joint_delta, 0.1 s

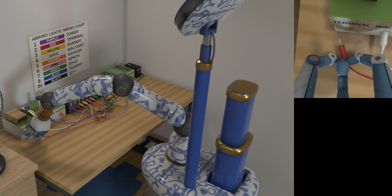R joints -40 49 -10 64 -6 44 152, 651 352 26, 43 6 -90, -36 -91 -23, 10, tips 0 -4 131, 11 9 131, 18 -11 95. Torso joints 393. Base. Camera -516 1185 960, 49 -74 -46, -82 -57 4

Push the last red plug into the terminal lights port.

R478528459467497518578490t500504497i497495498m500500500
